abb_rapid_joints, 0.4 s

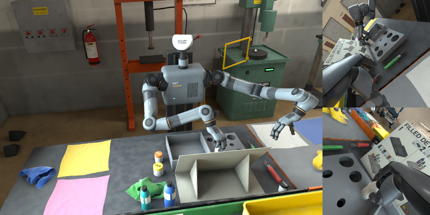R joints 48 17 -55 108 23 -89 52, 518 112 913, -1 1 -100, 91 42 0, 26, tips 17 24 124, 25 67 125, 6 65 124, -14 43 56. L joints 30 67 1 77 102 -105 -83, 535 473 972, 14 1 -99, 0 100 1, 96, tips 17 13 122, 29 -106 123, 6 -107 125, -18 -107 121. Torso joints 604. Base. Camera 1510 -303 1782, -86 8 -50, 12 99 -4
T_ROB_R: MoveAbsJ [47.5,16.6,-54.7,108.2,23.2,-88.5,51.6], vmax, fine, tool0;
T_ROB_R: g_MoveTo 25.8;
T_ROB_R: Set_thumb [16.6,23.6,123.5];
T_ROB_R: Set_index [25.3,67.1,125.4];
T_ROB_R: Set_middle [5.6,64.7,124.5];
T_ROB_R: Set_ring [-13.5,42.5,56.1];
T_ROB_L: MoveAbsJ [29.5,67.3,1.1,77.4,102.0,-104.8,-83.3], vmax, fine, tool0;
T_ROB_L: g_MoveTo 96.0;
T_ROB_L: Set_thumb [16.9,12.7,122.0];
T_ROB_L: Set_index [29.1,-106.0,123.5];
T_ROB_L: Set_middle [5.6,-106.9,124.6];
T_ROB_L: Set_ring [-18.0,-107.0,121.0];
Set_torso [604.2];
Set_base [0.0,0.0,0.0];

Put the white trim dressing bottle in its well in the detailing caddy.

T_ROB_R: MoveAbsJ [47.4,16.6,-54.8,108.1,23.1,-88.3,51.6], vmax, fine, tool0;
T_ROB_R: g_MoveTo 17.6;
T_ROB_R: Set_thumb [16.7,22.5,123.5];
T_ROB_R: Set_index [25.3,68.1,125.4];
T_ROB_R: Set_middle [5.6,65.7,124.5];
T_ROB_R: Set_ring [-13.3,41.8,56.8];
T_ROB_L: MoveAbsJ [29.6,67.3,1.0,77.4,102.0,-104.8,-83.3], vmax, fine, tool0;
